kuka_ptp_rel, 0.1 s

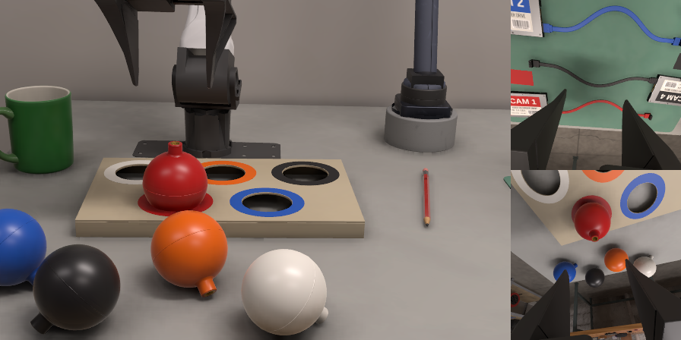R joints -5 -22 114 65 89 -1, 282 -320 159, 39 -3 -92, 8 100 0, 75. L joints 2 27 72 83 92 -2, 399 295 120, -3 3 -100, 8 100 3, 75. Camera 1077 -225 354, -94 -1 -35, -2 100 2

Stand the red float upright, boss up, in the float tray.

END
